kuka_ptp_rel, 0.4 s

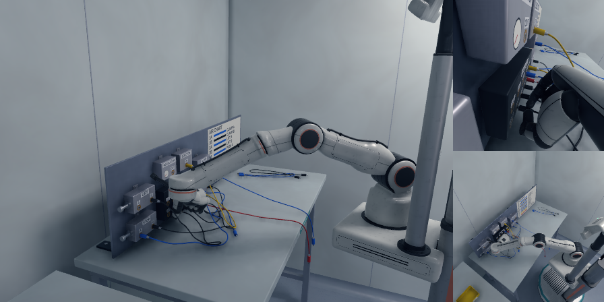R joints -49 62 55 -83 98 123, 698 403 894, 49 -6 -87, 19 -97 17, 0, tips 24 53 154, 26 79 156, 9 64 89, -14 61 79, -31 60 72. Torso joints 517. Base. Camera -225 1230 1471, 62 -74 -26, -77 -64 1

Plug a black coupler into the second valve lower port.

PTP_REL {A1 0.06, A2 0.81, A3 -1.58, A4 -0.18, A5 0.56, A6 -0.91}
